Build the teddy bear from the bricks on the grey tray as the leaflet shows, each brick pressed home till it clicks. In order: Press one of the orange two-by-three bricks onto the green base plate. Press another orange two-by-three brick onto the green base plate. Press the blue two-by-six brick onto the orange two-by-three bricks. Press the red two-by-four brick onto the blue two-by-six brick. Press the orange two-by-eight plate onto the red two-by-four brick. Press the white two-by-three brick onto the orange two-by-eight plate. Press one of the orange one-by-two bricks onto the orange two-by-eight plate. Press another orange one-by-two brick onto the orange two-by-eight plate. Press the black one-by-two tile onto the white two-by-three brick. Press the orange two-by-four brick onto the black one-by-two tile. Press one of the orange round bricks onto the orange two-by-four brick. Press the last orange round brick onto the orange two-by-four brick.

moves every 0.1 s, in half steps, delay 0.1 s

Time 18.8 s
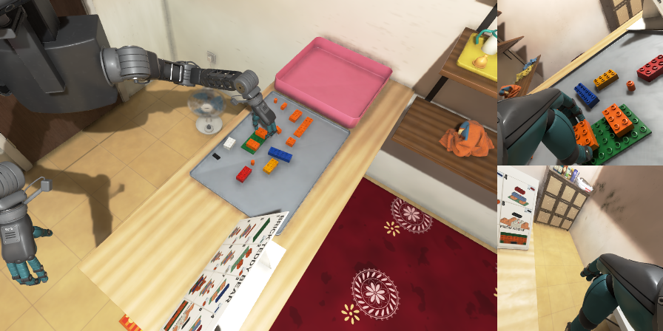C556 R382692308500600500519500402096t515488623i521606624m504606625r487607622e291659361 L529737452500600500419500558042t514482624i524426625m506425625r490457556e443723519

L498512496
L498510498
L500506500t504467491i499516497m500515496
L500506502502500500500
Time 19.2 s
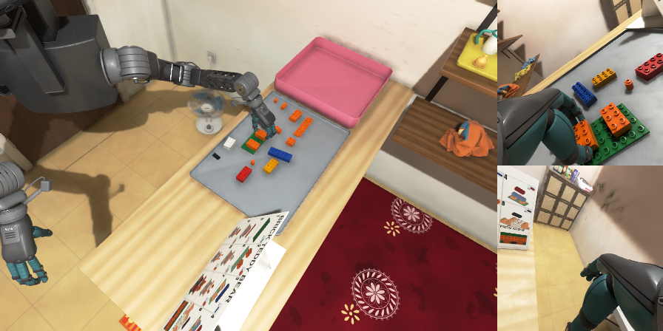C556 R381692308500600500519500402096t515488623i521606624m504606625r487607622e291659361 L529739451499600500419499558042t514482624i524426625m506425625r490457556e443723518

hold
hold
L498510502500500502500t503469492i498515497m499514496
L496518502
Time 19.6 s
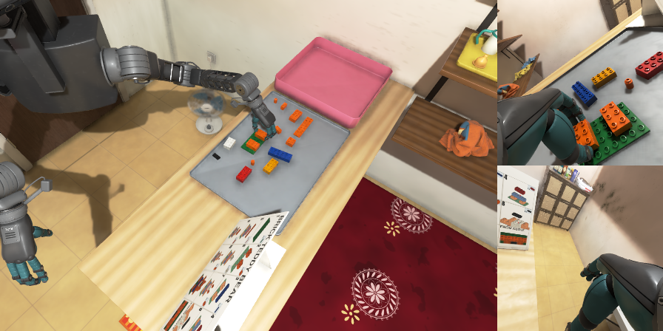C556 R382692308500600500519500402096t515488623i521606624m504606625r487607622e291659361 L529739452500600501419499558042t515482624i524425625m507425625r490457556e443723518

L494522502t503470492
L492526504502500502500
L490530506502500504500t503468491
L490530506t503466489i498517496m499515495
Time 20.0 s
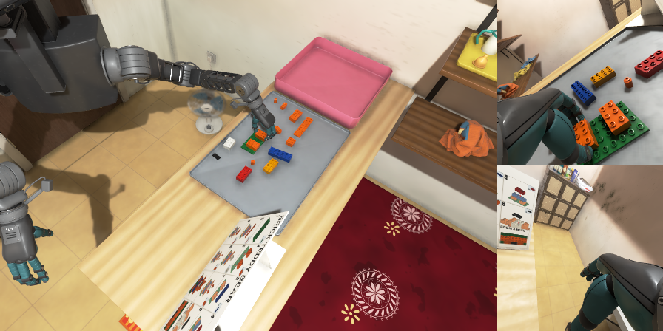C556 R382692308500600500519500402096t515488623i521606624m504606625r487607622e291659361 L529740451499600501419499559042t515482624i524425625m506425625r490457556e442723518

L490530506502498504500t503465489i498518496m499517495
L490528506t503464489i498519496
L492520506t504461487i498520495m500518495
L494514504502500502500
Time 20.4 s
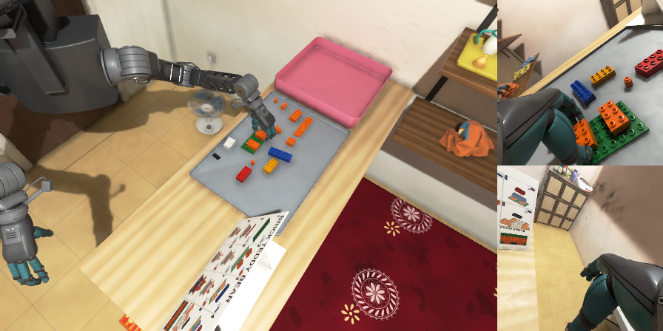C556 R382692308500600500519500402096t515488623i521606624m504606625r487607622e291659361 L529741451499600501419499558042t514482624i523426625m506426624r490457556e442723518

L496508504
L498504502500500500500t504462488
L498504502
L498504502t504464489i499518496m499517495
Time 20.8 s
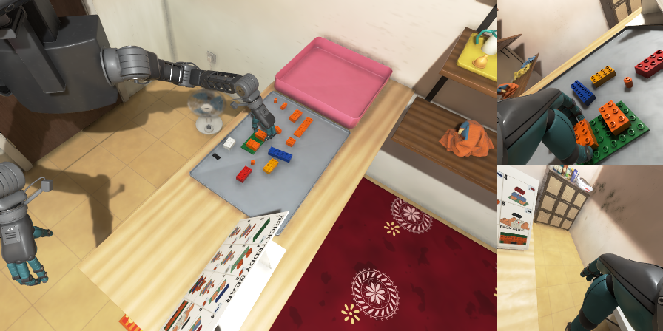C556 R382692308500600500519500402096t515488623i521606624m504606625r487607622e291659361 L529740451499600501419499558042t515482624i523426625m507426625r490457556e443723518

Lt503466489i499517496m499516495
Lt503467490
Lt503468491m499515496
Lt501483497i499508499m500508498
Lt500499500i500500501m500501500
Lt500502500i500498500m500498500
Lt500504500i500496500m500496500
Lt500509499i500491499m500491500r500501502
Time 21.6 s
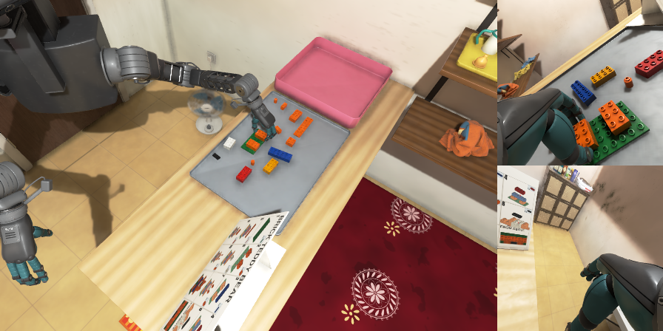C556 R382692308500600500519500402096t515488623i521606624m504606625r487607622e291659361 L529741451499600501419499558046t515484624i524423626m506423625r490457556e443723518

Li500491499m500491500r500501505
Lt500504500i500496500m500496500r500501506
Lt500500501r500501506
Lt500498501r500501505
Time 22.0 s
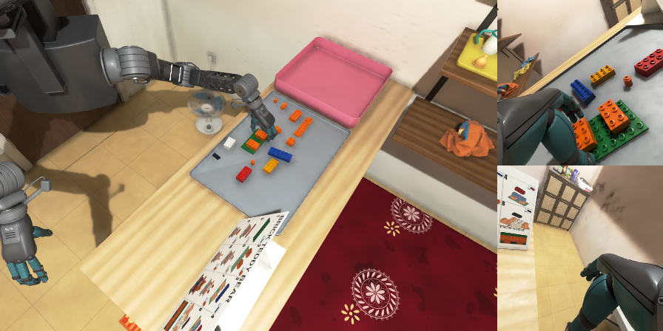C556 R382692308500600500519500402096t515488623i521606624m504606625r487607622e291659361 L528741452499600501419499558062t515492624i524415625m506415625r490458561e442723518

Li500501500r500501504
hold
hold
L502486500t500507500i500494500m500494501
L504472496t500518500i500482500m500482501
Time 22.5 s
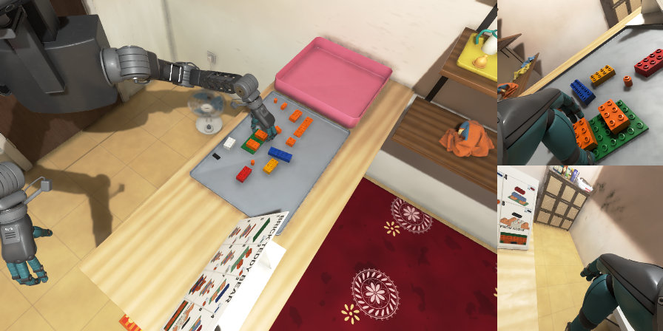C556 R382692308500600500519500402096t515488623i521606624m504606625r487607622e291659361 L528741452499600501419499558059t515490625i524416625m506416625r490460566e443723518

L512462486500498500500t501521498i500479499m500479500
L521464473500496500500
L533470457500492500500
L543480445500488500500
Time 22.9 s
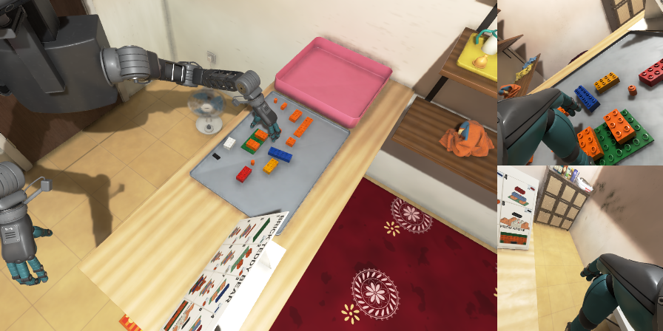C556 R381692308500600500519500402096t515488623i521606624m504606625r487607622e291659361 L530735449499600501418499557096t515510624i524395625m506396625r490460566e448722517

L549488439500486498500e561480465
L549494439500484498500e557478465
L545498445498486498500
L539502451498488498500
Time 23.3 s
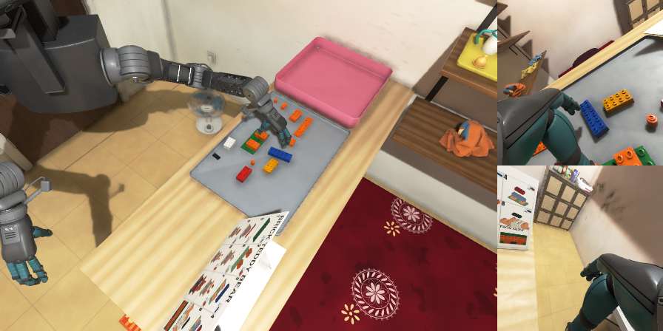C556 R382692308500600500519500402096t515488623i521606624m504606625r487607622e291659361 L540732438499600501413499550096t515512623i524394624m506394625r490460566e460718510

L531508461500492498500
L523512469500494498500
L514518482
L506520490
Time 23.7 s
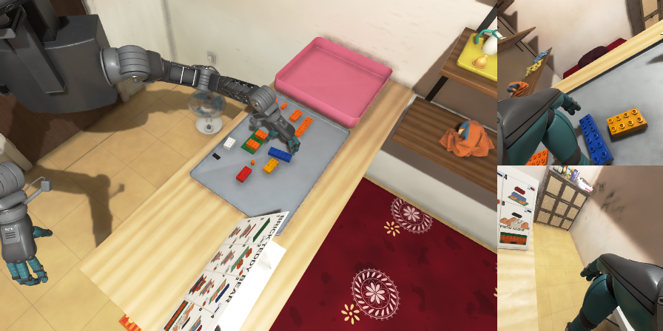C556 R382692308500600500519500402096t515488623i521606624m504606625r487607622e291659361 L546733429500600501410500544096t515512623i524394624m506394625r490460566e467715504

L502516498
hold
hold
hold
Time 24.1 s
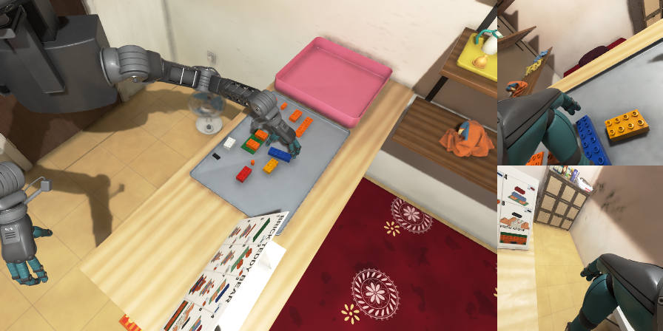C556 R382692308500600500519500402096t515488623i521606624m504606625r487607622e291659361 L547735428500600500410500543096t515512623i524394624m506394625r490460566e467716503

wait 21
L498510500
L498518500500498500500
L498526500
L498528500
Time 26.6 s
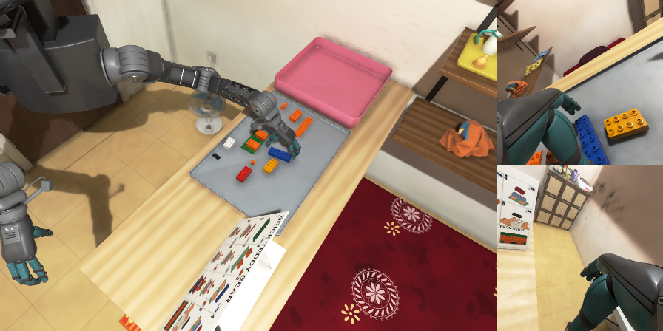C556 R382692308500600500519500402096t515488623i521606624m504606625r487607622e291659361 L547737428500600500410500543096t515512623i524394624m506394625r490460566e466717503

L500526502
L500522502
L500512500
hold
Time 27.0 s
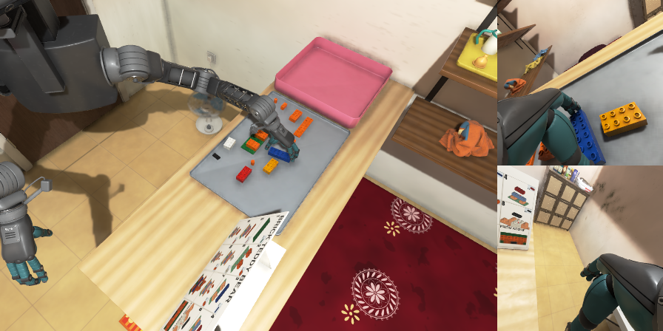C556 R381692308500600500519500402096t515488623i521606624m504606625r487607622e291659361 L547742428501600500409500542096t515512623i524394624m506394625r490460566e464718503

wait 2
L500500500
hold
Lt500489502i500509501m500510500
Lt500486503i500504501m500504501
Lt499493501i500501500m500502500
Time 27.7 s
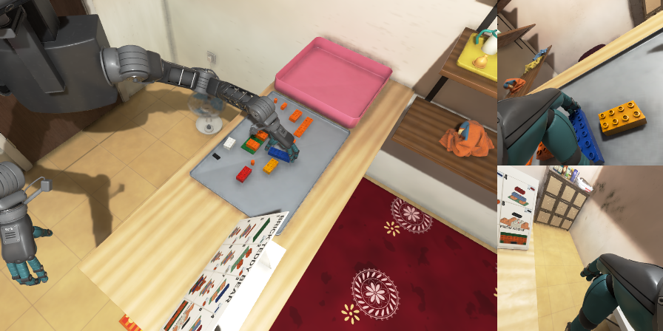C556 R382692308500600500519500402096t515488623i521606624m504606625r487607622e291659361 L547743428501600500409500542096t516510623i524397625m506396625r490460566e464718503

Lt500487502i500506501m500505500
Lt501472501i499518503m500517499r500500497
Lt502455498i498526503m500525499
Lt502451496i498526503m499525499r500500497
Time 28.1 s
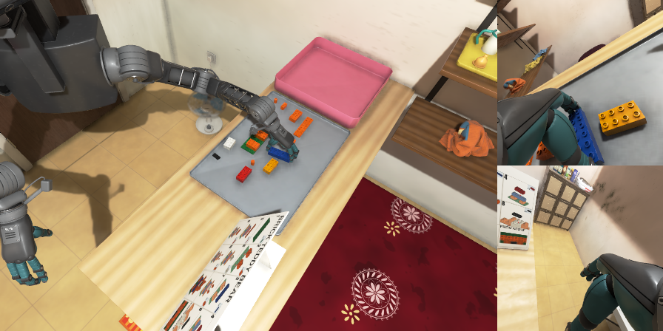C556 R382692308500600500519500402096t515488623i521606624m504606625r487607622e291659361 L547743428500600500409500542091t515505624i524399625m506399625r490460565e464718503

Lt503451496i498526502m499525499r500500497
hold
Lt503451495r500500497
Li499526502r500500497
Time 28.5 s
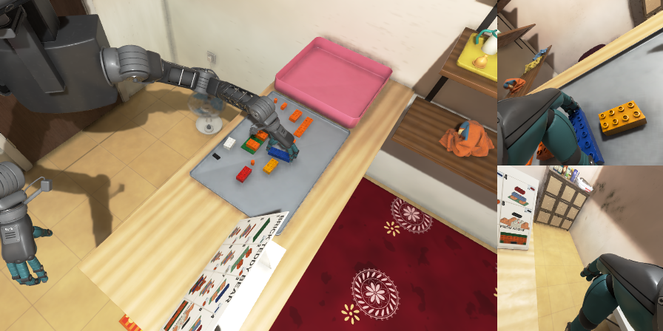C556 R382692308500600500519500402096t515488623i521606624m504606625r487607622e291659361 L547743428500600500409500542090t515505624i523400625m506400625r490460561e464718503

L500500500
L500484500m500525498r500499497
L500464500e510486504
L494442504500510500500
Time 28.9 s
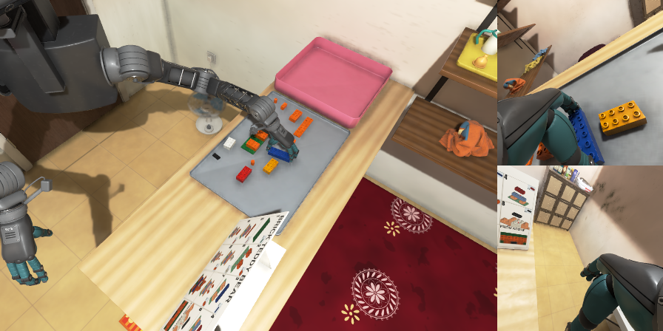C556 R381692308500600500519500402096t515488623i521606624m504606625r487607622e291659361 L547742428500600500409500542090t516505624i523400625m506400625r490459558e464718503

L484434512500524500500t502451495r500499499
L472444521500544500500
L465466527500562500500
L463482529500572502500
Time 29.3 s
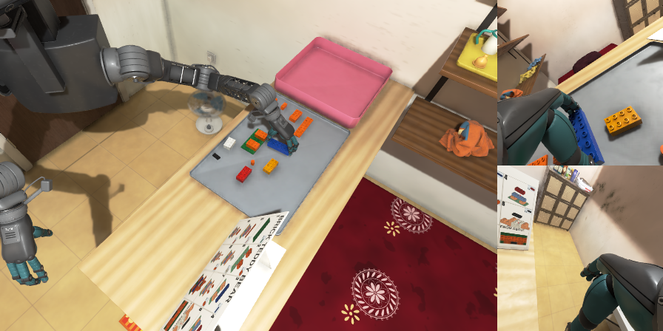C556 R382692308500600500519500402096t515488623i521606624m504606625r487607622e291659361 L544730430501600500417501556090t516504624i524400625m506400625r490458556e465715506

L467490527500576502500
L469494525500576502500
L469498523500576500500
L469500523500576500500
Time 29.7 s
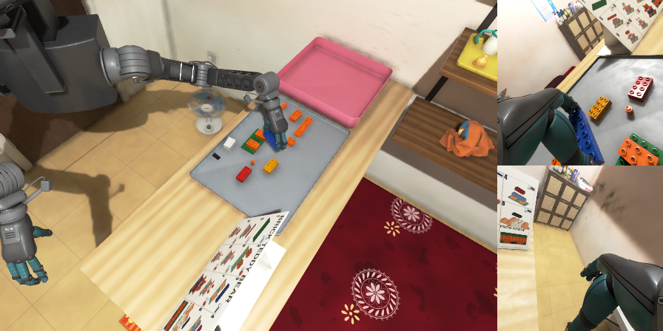C556 R382692308500600500519500402096t515488623i521606624m504606625r487607622e291659361 L537728436501600500456500590090t516504624i524400625m506400625r490458556e463714509

L469502523500576502500
L469504525500576502500
L467504525500576502500
L465508527502574500500
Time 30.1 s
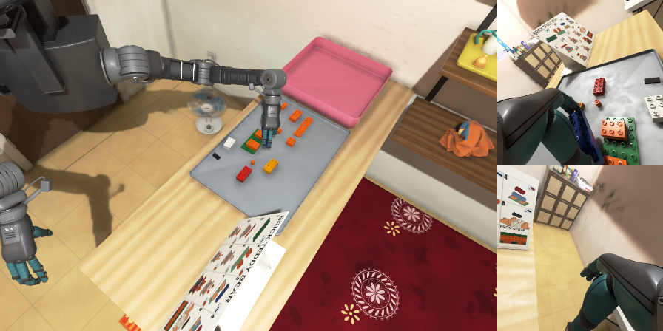C556 R382692308500600500519500402096t515488623i521606624m504606625r487607622e291659361 L530728440501600500507500600090t516504624i524400625m506400625r490458556e465712509

L463512527502572500500e514472508
L469520523502556502500e508466520
L480526516500536502500e504474518
L490522508500518502500
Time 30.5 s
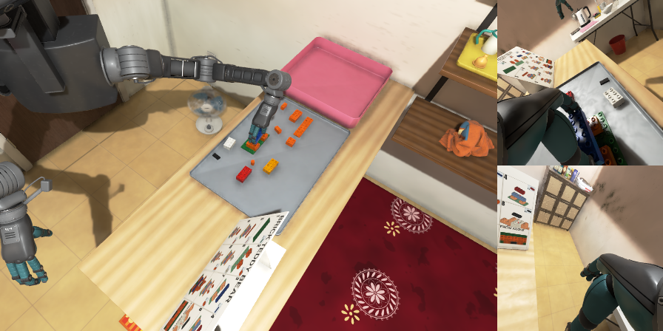C556 R381692308500600500519500402096t515488623i521606624m504606625r487607622e291659361 L523730446501600500552499585090t516504624i524400625m506400625r490458556e468707511

hold
hold
hold
hold
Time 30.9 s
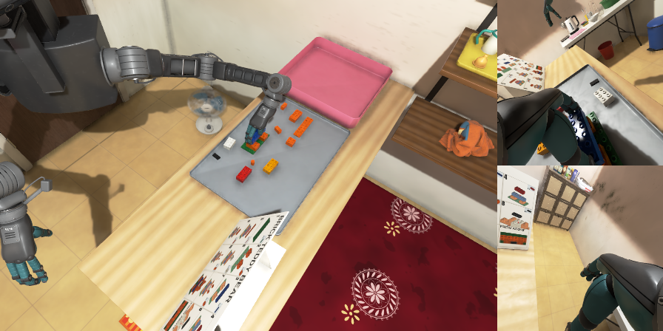C556 R381692308500600500519500402096t515488623i521606624m504606625r487607622e291659361 L522733446500600500559500581090t516504624i524400625m506400625r490458556e468706512

L500506502500500496500
L500510502
L500512502500500496500t501451496r499499500
L500508500
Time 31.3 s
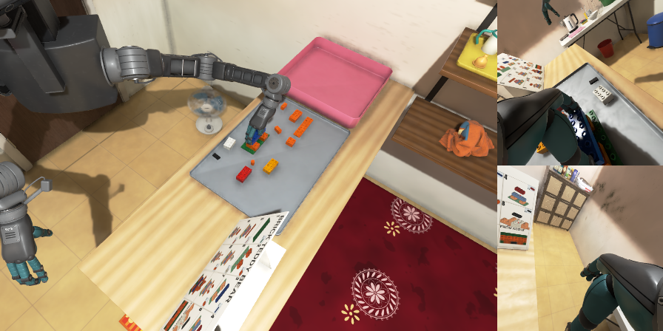C556 R381692308500600500519500402096t515488623i521606624m504606625r487607622e291659361 L522734447502600500559499581090t516504624i524400625m506400625r490458556e467706512

L500506500
L500506500
hold
hold
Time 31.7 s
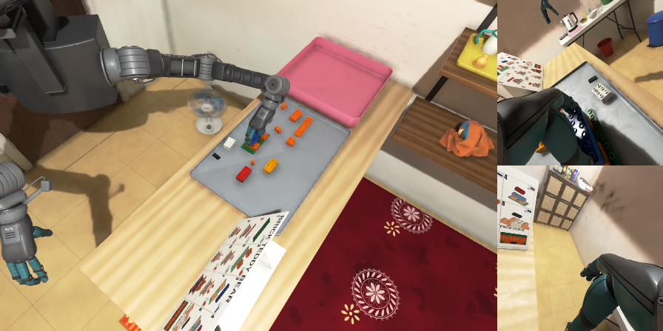C556 R382692308500600500519500402096t515488623i521606624m504606625r487607622e291659361 L522736447503600500559498581090t515505624i524400625m506400625r489457556e467707512

L498512502
L498520504
L496526504502498502500
L494530506
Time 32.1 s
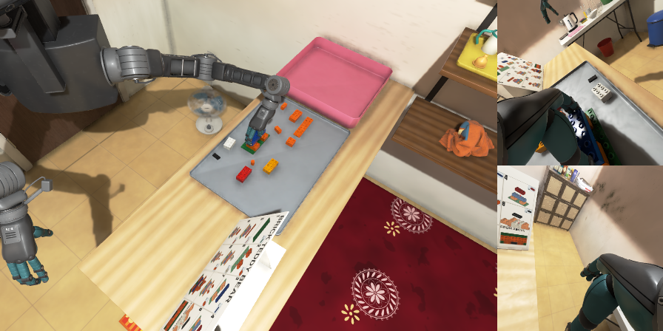C556 R382692308500600500519500402096t515488623i521606624m504606625r487607622e291659361 L522736447503600500559499581090t515505624i524400625m506400625r489457556e466707513

L492534506t503450495i499525502
L492536508504500502500
L490536508
hold
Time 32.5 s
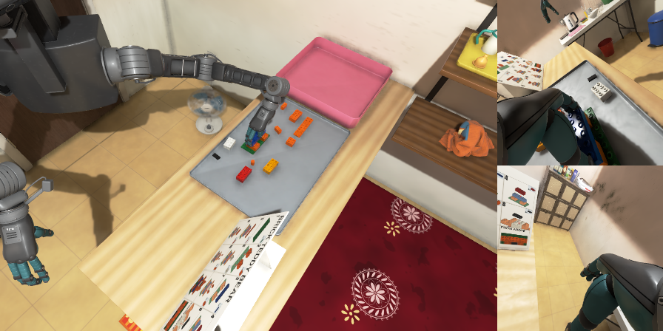C556 R382692308500600500519500402096t515488623i521606624m504606625r487607622e291659361 L522738447502600500558499581090t514504624i524399625m506399625r489457556e466708513

L492522504502500500500t503451495m500525499
L494512504t503452496i499525503
L496506502502500500500
L498498500
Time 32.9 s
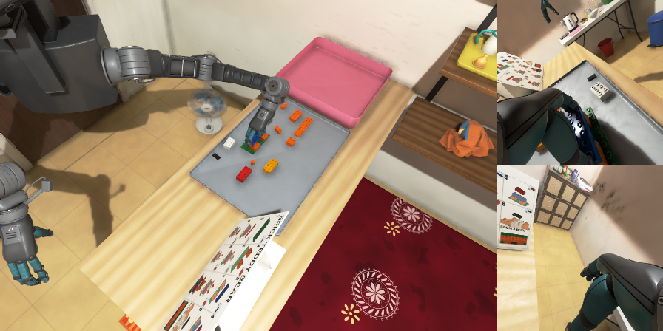C556 R382692308500600500519500402096t515488623i521606624m504606625r487607622e291659361 L522738447502600500558499581090t514504624i524399625m506399625r489457556e466708513

hold
hold
hold
Lt502463500i498519503m499519500
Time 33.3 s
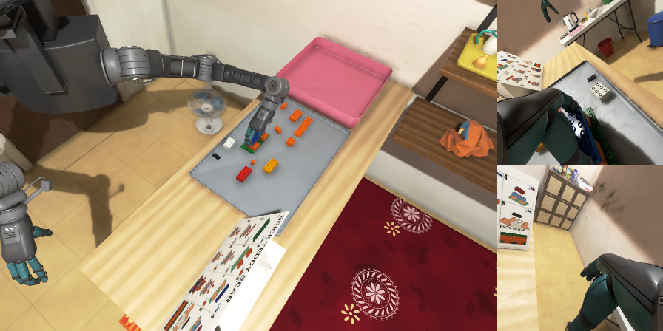C556 R382692308500600500519500402096t515488623i521606624m504606625r487607622e291659361 L522737447502600500558499581090t514504624i524399625m507399625r489457556e466708512

Lt501487502i499506502m500507501
Lt500501500i500499500m500499500
Lt500503500i500497500m500497500
L500500500t500504500i500496499m500495500
Lt501506499m500495500r500502504
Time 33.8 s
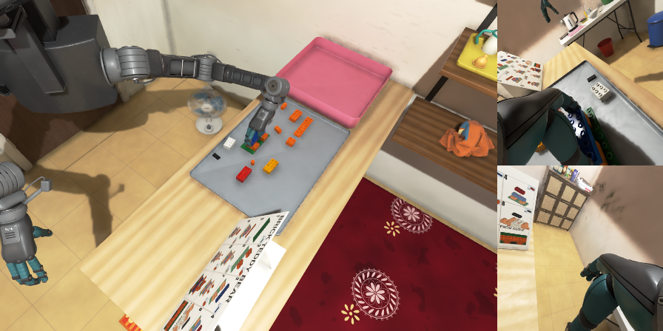C556 R382692308500600500519500402096t515488623i521606624m504606625r487607622e291659361 L522737447502600500558499581096t514508624i524395624m506397625r489457556e466708512

Lm500497500r500501505
Lt501502499r501501505
Li500501500m500501500r501501505
Lr500501505
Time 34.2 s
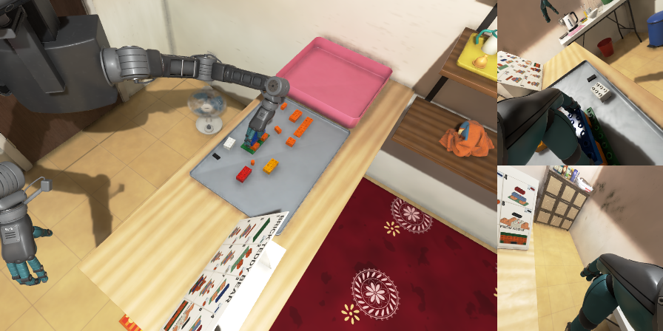C556 R382692308500600500519500402096t515488623i521606624m504606625r487607622e291659361 L522737447502600501558498581096t515512623i524393624m507393625r490458561e466708512

Lr500501504
hold
L500498500
L500488500
L500478500
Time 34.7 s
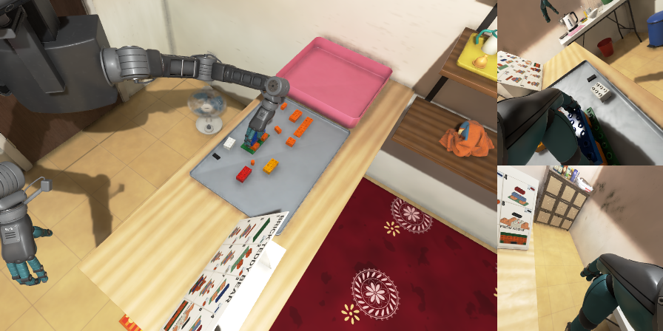C556 R381692308500600500519500402096t515488623i521606624m504606625r487607622e291659361 L522737447502600501558498581096t515512623i524394624m507394625r490460566e466708512

L500472500
L500472500
L500482500
hold
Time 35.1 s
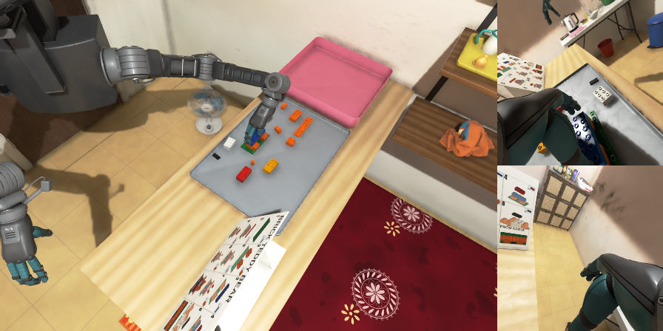C556 R382692308500600500519500402096t515488623i521606624m504606625r487607622e291659361 L522732447502600501558498581096t515512623i524394624m507394625r490460566e467707512

L500500500
hold
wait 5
L500498498t500498501i500501501m500502501
L496486488498494500500t500481502i500517502m500513501
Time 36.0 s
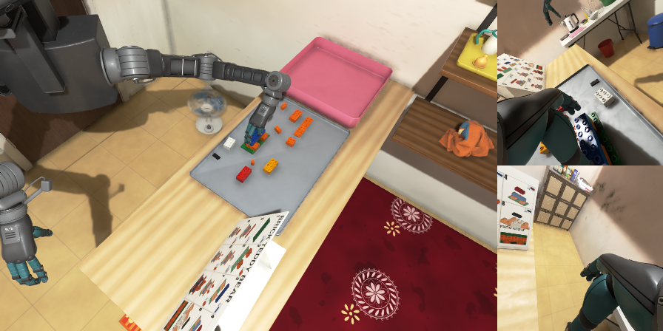C556 R382692308500600500519500402096t515488623i521606624m504606625r487607622e291659361 L522731447502600501558498581096t515512623i524394624m507394625r490460566e467706512

L493476472498486500500t500482501i500516501m500513500e502496502
L487478450500466500500t500486501i500512500m500511500
L482488432500444500500t500489500i500509500m500511500
L478498427498430500500t500493500i500505500m500512500
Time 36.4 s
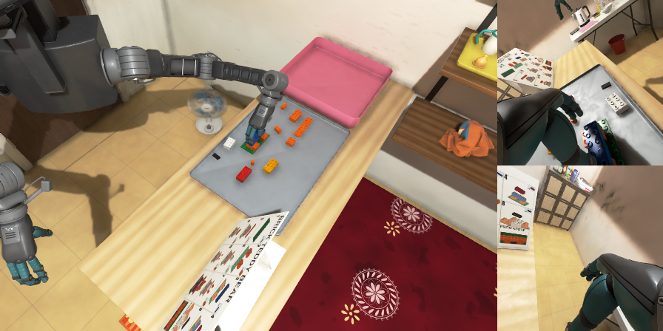C556 R382692308500600500519500402096t515488623i521606624m504606625r487607622e291659361 L520727440502600501545498589071t515494624i524411625m506408625r490460566e467706512

L478502431498424500500i500504500m500511500
L482502436498422500500t500497500i500504500m500505500
L485502438498422500500i500502500
L485502438498424500500t501488499i499507500m500505499r500500498
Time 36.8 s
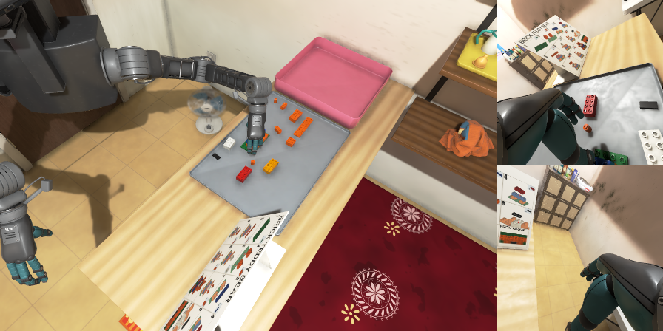C556 R381692308500600500519500402096t515488623i521606624m504606625r487607622e291659361 L516728427501600501494499600055t515487624i524417626m506419626r490460566e463711513

L483504438498424500500t500497500i500502500m500503500r500501500
L480506434498424500500t500502500m500499500r500500501
L480510432498424500500m500497500
L482514434498432500500m500498500e535490465
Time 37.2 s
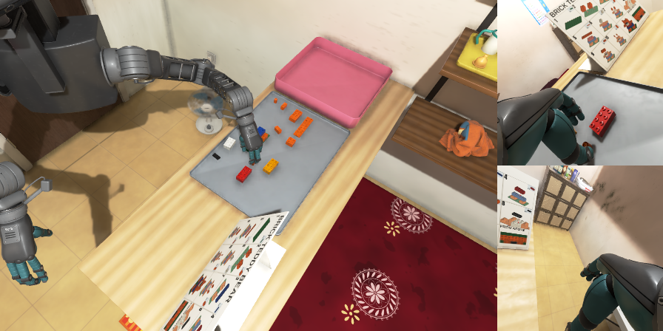C556 R381692308500600500519500402096t515488623i521606624m504606625r487607622e291659361 L513729414500600501444499583049t515484624i524420626m506421625r490460566e463713512

L485520442498444498500e537486463
L489528460498464500500
L494532480500480500500
L498522494
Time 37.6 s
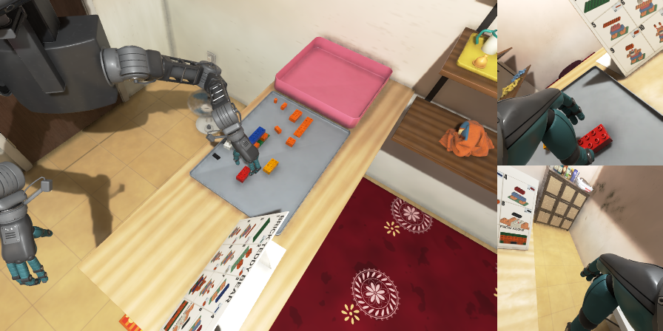C556 R382692308500600500519500402096t515488623i521606624m504606625r487607622e291659361 L510733404500600500420500560052t515486624i524420626m506420625r490460566e469711505

L500510500500498500500
hold
hold
hold
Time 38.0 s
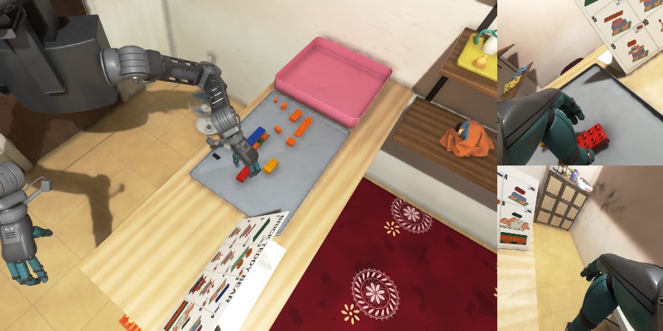C556 R382692308500600500519500402096t515488623i521606624m504606625r487607622e291659361 L510735404501600500419500558052t515486624i524420626m506420625r490460566e470711504

L498526500t500488500i500512500m500512500
L498548500
L498548502t500488500i500513500m500512500
L500524500t500490500
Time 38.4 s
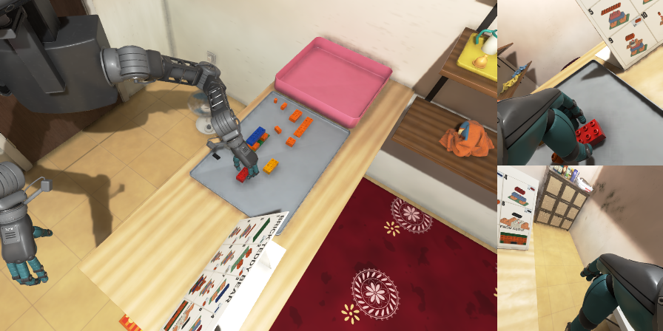C556 R382692308500600500519500402096t515488623i521606624m504606625r487607622e291659361 L510741404500600500419500558032t515477625i524430626m506430625r490460566e468712505

Lt500501500i500502500m500501500
Lt501485495i498509497m499507497r500500498
Lt503469488i497515495m499514494r500500497
Lt505459481i497520492m499519491
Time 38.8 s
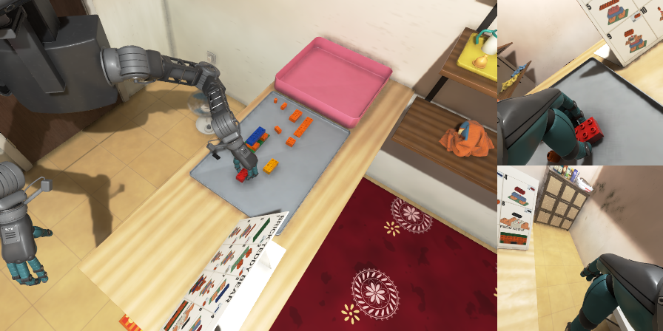C556 R382692308500600500519500402096t515488623i521606624m504606625r487607622e291659361 L510743403500600500419500558027t515475624i524433626m506433625r490460565e468713505

Lr500500497
Lt505460482i498523492m499521491r500500497
hold
L500490500r500500497
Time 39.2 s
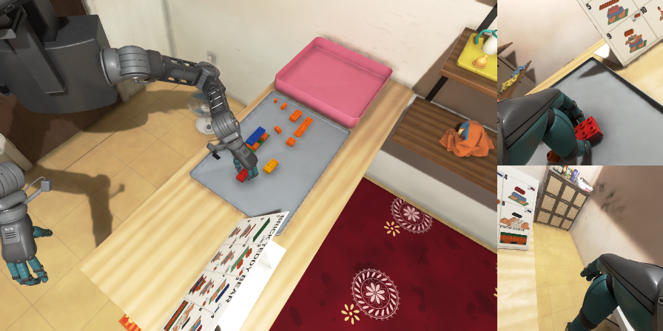C556 R382692308500600500519500402096t515488623i521606624m504606625r487607622e291659361 L510743404500600500419500558025t515473624i524433625m506433625r490460561e468713505

L500470500t505462484i496521493m500519492
L502444506t504465485i496519493m500517492r500499497e510486498
L506424518t504467487i497518494m499516493r500499497e510484502
L513424544t504468488i498518494m499516494
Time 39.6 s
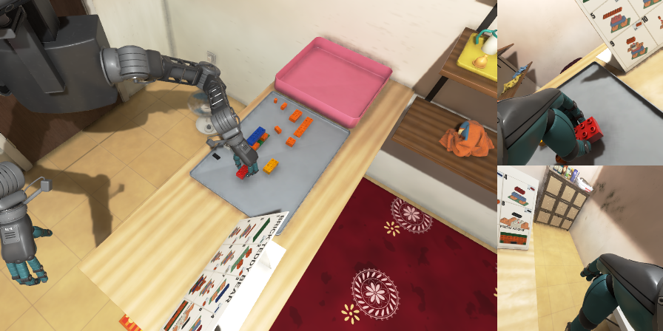C556 R381691308500600500519500402096t515488623i521606624m504606625r487607622e291659361 L510736404501600500419500558026t515474624i523434626m507433625r490459558e468712505

L520438574t504469488i498517494m499515494r500499498
L526462597
L529480607500502500500t503470489r500498499
L531492607
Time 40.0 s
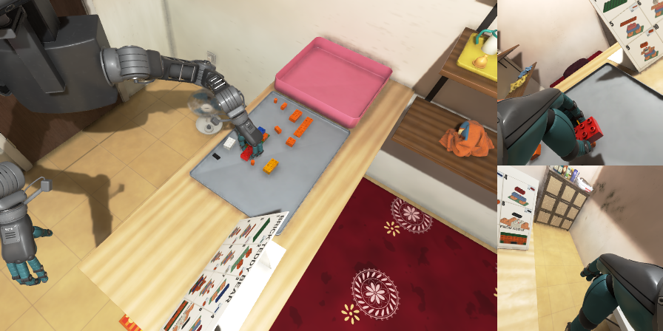C556 R381692308500600500519500402096t515488623i521606624m504606625r487607622e291659361 L514725419500600500419501558026t515474624i524433626m506433625r490458556e464713510

L531498605e441510545
L528504595502502500500
L524508581
L515516560
